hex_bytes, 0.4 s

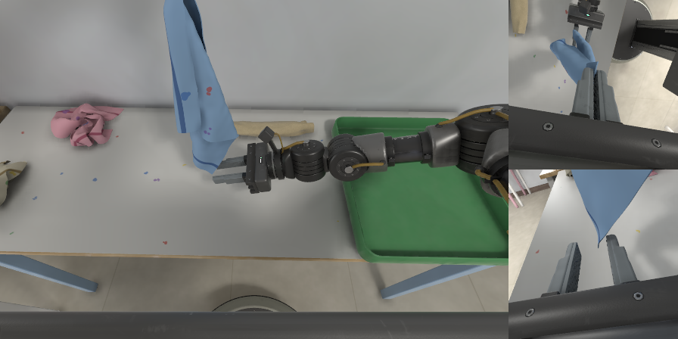R -83 482 330, -97 25 2, 2 0 100, 31. L -72 104 364, 17 97 -18, -5 -17 -98, 3. Base. Head 0 55. Camera 570, 0 82 57, 100 0 0

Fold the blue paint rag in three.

8297FE90B800800800B7B800800800800800800F79800800800800800
